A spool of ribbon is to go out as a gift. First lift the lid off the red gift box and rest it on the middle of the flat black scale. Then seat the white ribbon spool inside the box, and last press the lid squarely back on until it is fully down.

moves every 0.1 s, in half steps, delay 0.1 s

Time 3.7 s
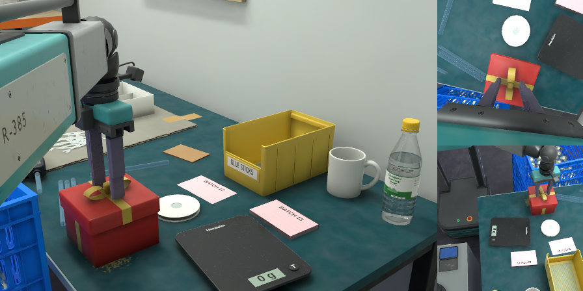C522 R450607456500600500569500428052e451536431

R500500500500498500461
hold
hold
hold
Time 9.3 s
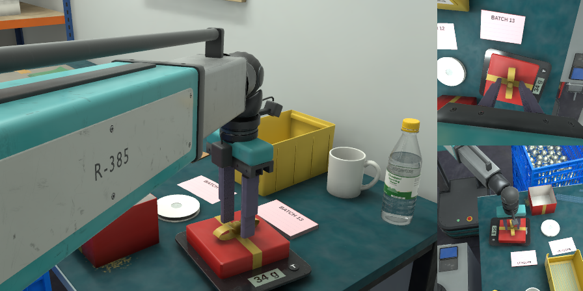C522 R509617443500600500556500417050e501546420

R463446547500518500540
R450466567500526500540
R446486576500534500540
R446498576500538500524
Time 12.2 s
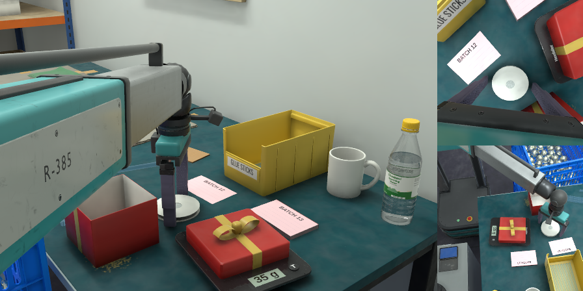C522 R478632484500600500488500401123e475558460

hold
hold
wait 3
R502480500
R500458500
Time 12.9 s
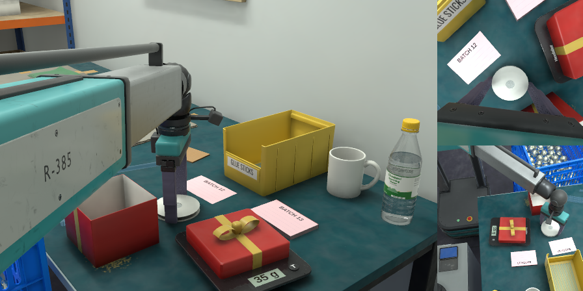C522 R478632484500600500488500401099e475558460

R500432500
R498414498
R490406489
R480408479
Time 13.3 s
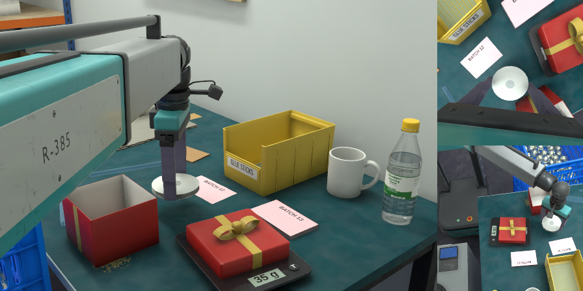C522 R478616484500600500488500401099e475546460

R463422464
R449440448
R435464436
R430482433
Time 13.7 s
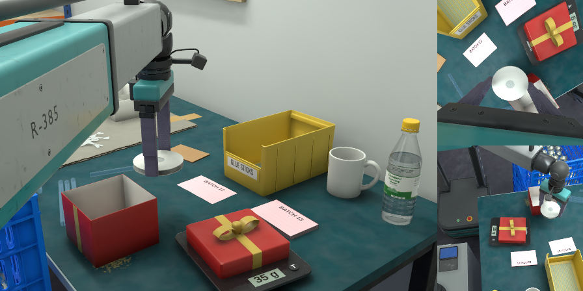C522 R469601475500600500488500401099e469532452

R430494431
R434500432
R442510443
R456518457
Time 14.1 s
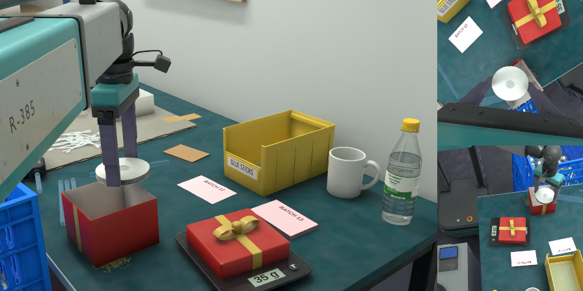C522 R454600461500600500488500401099e455530437

R474522476
R490522491
R498514498
hold
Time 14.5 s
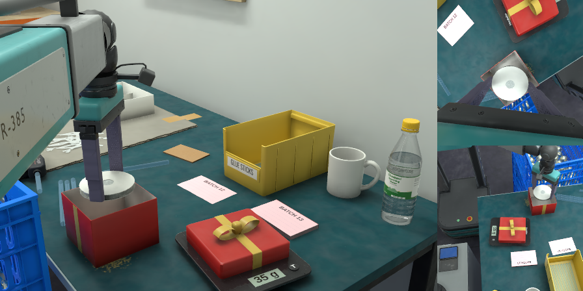C522 R450605456500600500488500401099e450533431

R500500500
hold
R500502500
R500516500
R500534500
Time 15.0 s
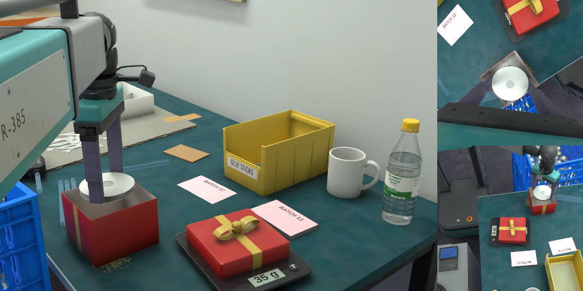C522 R450605456500600500488500401099e450534431

R502554500
R502566500
R500570500
R500568500
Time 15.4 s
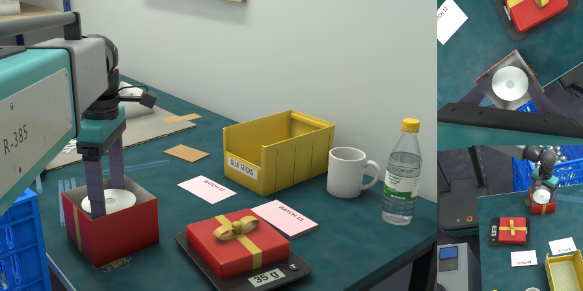C522 R450616456500600500488500401099e450543431

R500558500
R500548500
R500532500
R500518500500500500510
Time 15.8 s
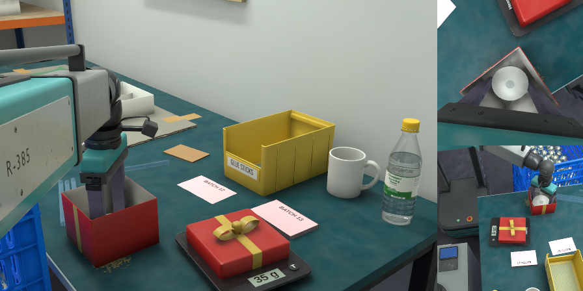C522 R450629456500600500488500401099e450555432

R500508500500500500508
hold
hold
hold
